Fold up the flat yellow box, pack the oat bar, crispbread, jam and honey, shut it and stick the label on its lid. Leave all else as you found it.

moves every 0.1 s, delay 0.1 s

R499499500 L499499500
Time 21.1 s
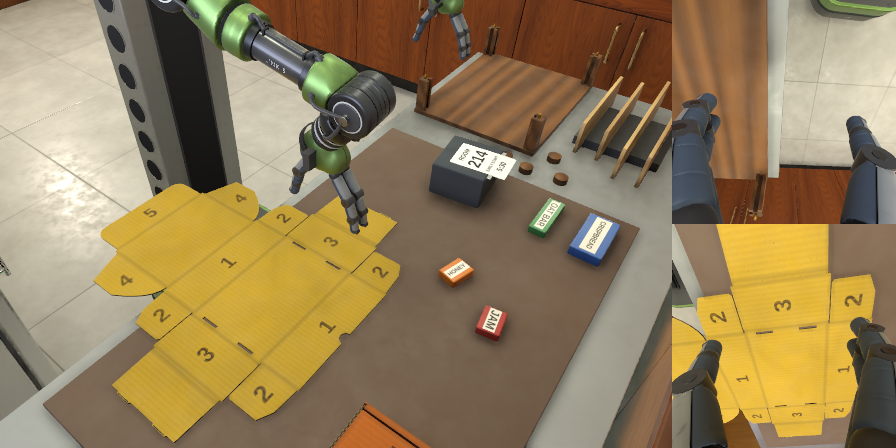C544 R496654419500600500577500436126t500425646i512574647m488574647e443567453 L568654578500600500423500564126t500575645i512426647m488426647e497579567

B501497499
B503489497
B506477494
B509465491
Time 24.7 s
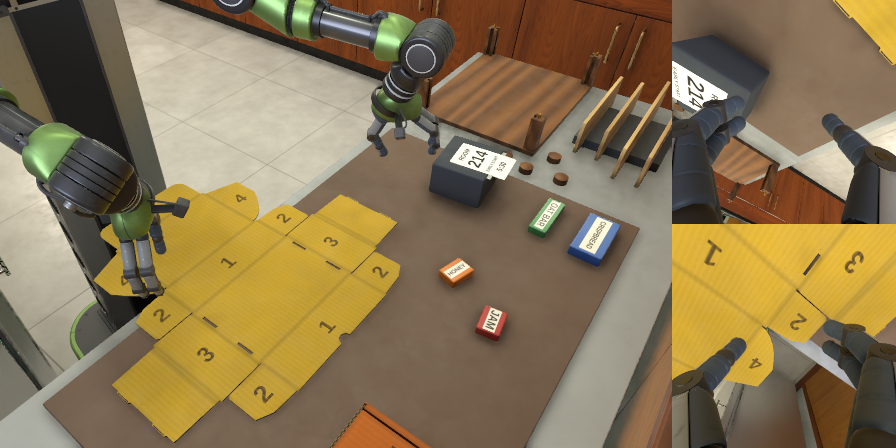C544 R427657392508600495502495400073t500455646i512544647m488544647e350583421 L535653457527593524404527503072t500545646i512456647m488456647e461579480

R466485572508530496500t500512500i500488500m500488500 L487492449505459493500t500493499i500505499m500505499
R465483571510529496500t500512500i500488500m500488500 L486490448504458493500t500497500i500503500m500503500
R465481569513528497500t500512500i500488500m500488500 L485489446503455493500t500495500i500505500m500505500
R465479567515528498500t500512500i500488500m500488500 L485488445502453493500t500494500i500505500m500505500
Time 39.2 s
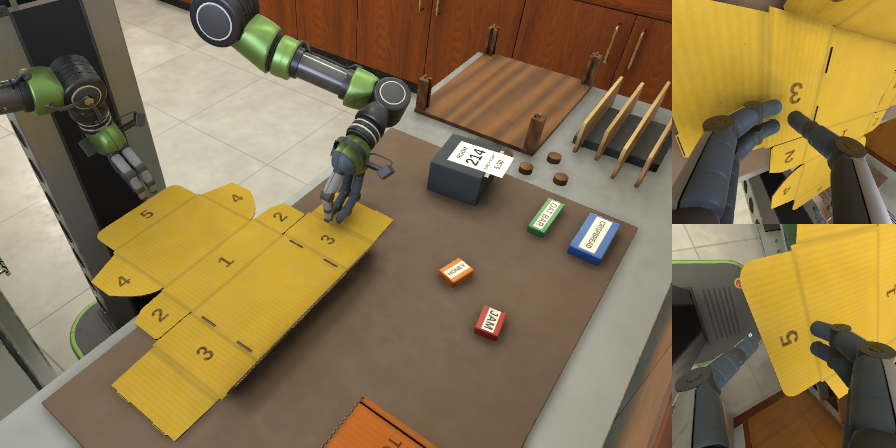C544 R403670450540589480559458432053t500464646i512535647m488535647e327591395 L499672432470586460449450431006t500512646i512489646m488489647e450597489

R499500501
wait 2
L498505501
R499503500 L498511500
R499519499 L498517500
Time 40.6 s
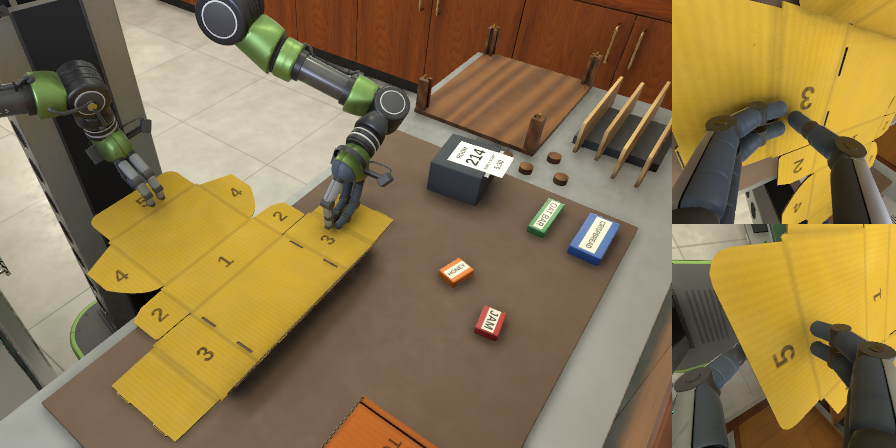C544 R408666444546585474557450435054t500463646i512535647m488535647e326591396 L500677433470587460448450431001t500512646i512494644m488495644e452597488

R515436490488500490500t500502500 Li500487506m500487506
R520431486487500489500 Li500487506m500486506
R526427482486501487500 Li500486506m500485506
R532427478485501487500t500502500 Li500485506m500484506
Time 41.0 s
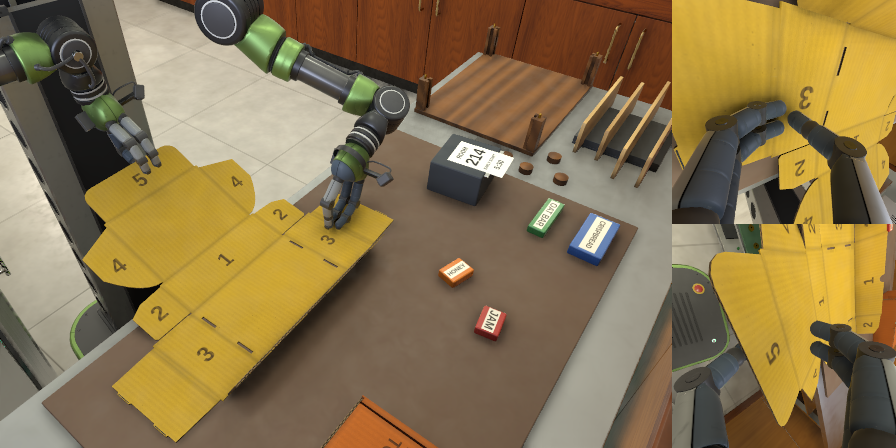C544 R414644441555575464551435443054t500463646i512535647m488535647e327591395 L499676432470587460448450431002t500512646i512493645m488493645e452597488

R538430473484501486500 Li500484505m500484505
R544434469484501486500t500503500 Li500484505m500483505
R548440465484500487500 Li500483505m500482505
R554448461486500489500 Li500482506
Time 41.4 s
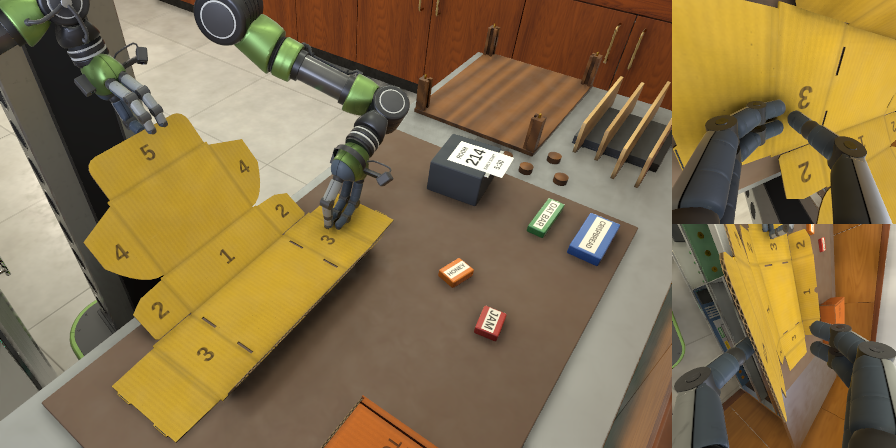C544 R426621432566558452539419455054t500464646i512535647m488535647e330593401 L499676432470587460448450431003t500512646i512492645m488493645e452597488

R558456457488500490500t500502499 Lm500481506
R563465454491501492500 Li500481506m500480506
R565472452493501494500
R568482450 Li500480506m500479506
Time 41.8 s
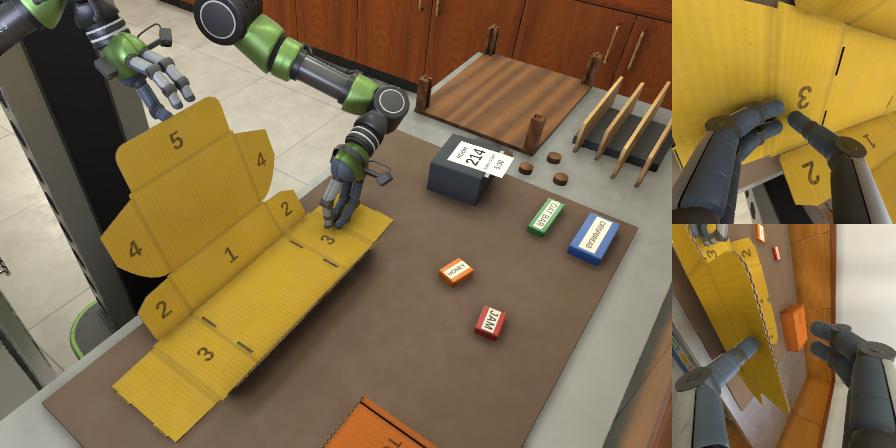C544 R446606417571545445530411466053t500465645i512535647m488535647e339597413 L499676432471587459448450431003t500512646i512492646m488492646e452597488

R569490448
R569501447501500501500 Li500479506m500478506
R569509447503500502500 Li500478506
R568518448505500504500 Lm500477506
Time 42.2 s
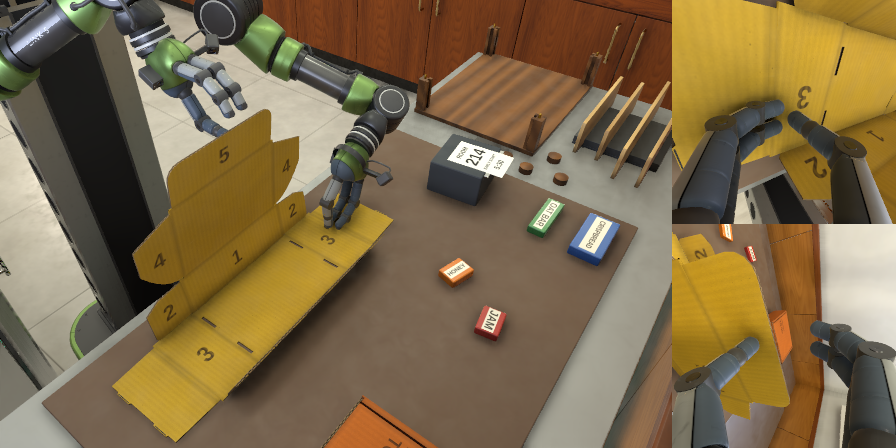C544 R468603401571543444529410467052t500466645i512535647m488535647e358598419 L499676432470586459448450431004t500512646i512492646m488492646e452597488

R566525449507500506500t500500501 Li500477506m500476506
R562534451510500508500
R559541454512500510500 Li500476506m500475506
R557547456513500511500t500499500
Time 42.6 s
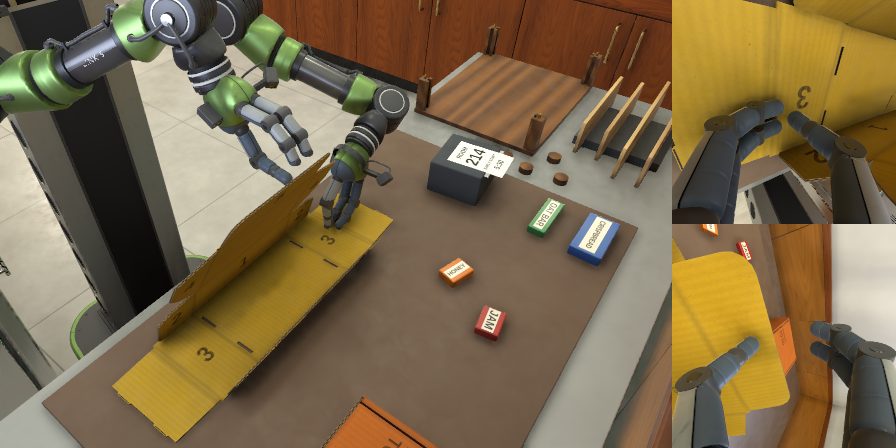C544 R490612384568552448535415460052t500466646i512535647m488535647e380594415 L499676432470586459448450431004t500512646i512491646m488491646e452597488

R552547459513500512500 Li500476506m500474506
R536534471510500509500 L498509501i500475506
R519519485
Lm500473506
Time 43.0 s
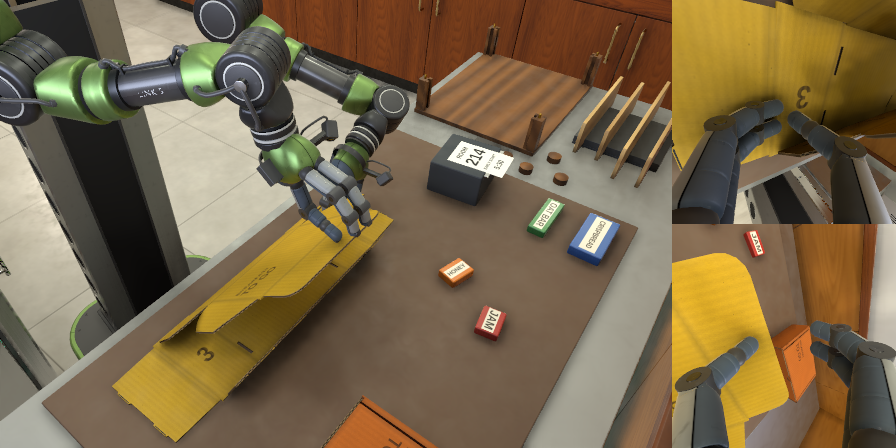C544 R506627372561566456544426449053t500465646i512535647m488535647e398587408 L499676432470586459448450431004t500512646i512491646m488491646e452597488

Li500474506
Lm500472506
R500500500 L498509501501500500500i500473506
hold
